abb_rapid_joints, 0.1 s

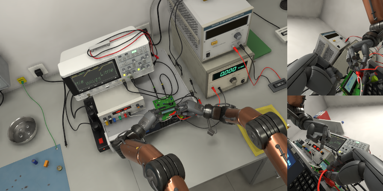R joints -11 73 -25 76 -53 -74 37, 656 19 129, 42 70 -57, 43 40 81, 1, tips 14 32 104, 20 43 105, 4 47 106, -9 36 47. L joints -7 71 -44 68 -64 -88 47, 650 98 165, 36 -67 -65, -30 58 -76, 0, tips 18 -37 67, 14 -40 104, 5 -37 62, -8 -34 55. Torso joints 125. Camera 62 224 1229, 56 -7 -83, -35 -93 -15
T_ROB_R: MoveAbsJ [-10.6,73.2,-25.5,75.7,-53.4,-73.9,36.8], vmax, fine, tool0;
T_ROB_R: g_MoveTo 0.6;
T_ROB_R: Set_thumb [13.8,31.7,104.1];
T_ROB_R: Set_index [20.0,42.8,105.4];
T_ROB_R: Set_middle [4.1,46.9,106.0];
T_ROB_R: Set_ring [-8.5,35.9,47.0];
T_ROB_L: MoveAbsJ [-7.2,70.6,-44.0,68.4,-64.5,-88.2,47.2], vmax, fine, tool0;
T_ROB_L: g_MoveTo 0.0;
T_ROB_L: Set_thumb [18.1,-37.2,67.3];
T_ROB_L: Set_index [14.5,-39.8,104.5];
T_ROB_L: Set_middle [5.1,-36.6,62.4];
T_ROB_L: Set_ring [-8.5,-33.7,55.3];
Set_torso [124.9];

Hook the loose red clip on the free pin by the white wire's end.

T_ROB_R: MoveAbsJ [-10.1,73.6,-25.8,73.8,-55.2,-75.6,37.0], vmax, fine, tool0;
T_ROB_R: g_MoveTo 0.0;
T_ROB_R: Set_thumb [15.3,50.8,96.1];
T_ROB_R: Set_index [17.2,33.3,101.4];
T_ROB_R: Set_middle [4.9,36.1,100.0];
T_ROB_R: Set_ring [-8.5,35.1,47.4];
T_ROB_L: Set_thumb [18.0,-37.2,67.2];
T_ROB_L: Set_index [14.7,-39.0,104.0];
T_ROB_L: Set_middle [5.5,-36.1,62.6];
T_ROB_L: Set_ring [-8.5,-33.7,55.2];
